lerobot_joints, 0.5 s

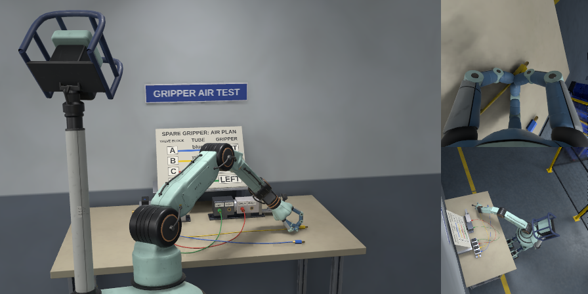R joints 47 56 68 126 -32 -26, 383 -634 9, -7 -67 -73, -90 -27 34, 2, tips 0 -9 132, 5 3 129, -9 6 132. Torso joints 233. Base. Camera -1301 69 804, 95 -20 -24, -21 -98 0
{"j1.pos": 46.6, "j2.pos": 56.5, "j3.pos": 68.0, "j4.pos": 126.0, "j5.pos": -31.9, "j6.pos": -25.6, "grip.pos": 1, "thumb_x.pos": 0.0, "thumb_y.pos": -9.3, "thumb_z.pos": 132.0, "index_x.pos": 5.5, "index_y.pos": 3.5, "index_z.pos": 129.4, "middle_x.pos": -8.5, "middle_y.pos": 6.3, "middle_z.pos": 132.1, "t1.pos": 232.8, "forward.pos": 0.0, "left.pos": 0.0, "turn_left.pos": 0.0}

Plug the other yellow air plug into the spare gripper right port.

{"j1.pos": 46.6, "j2.pos": 56.3, "j3.pos": 68.1, "j4.pos": 126.0, "j5.pos": -31.9, "j6.pos": -25.5, "grip.pos": 0, "thumb_x.pos": 0.0, "thumb_y.pos": -6.3, "thumb_z.pos": 130.0, "index_x.pos": 3.5, "index_y.pos": 2.5, "index_z.pos": 129.4, "middle_x.pos": -4.5, "middle_y.pos": 2.3, "middle_z.pos": 129.0, "t1.pos": 232.8, "forward.pos": 0.0, "left.pos": 0.0, "turn_left.pos": 0.0}
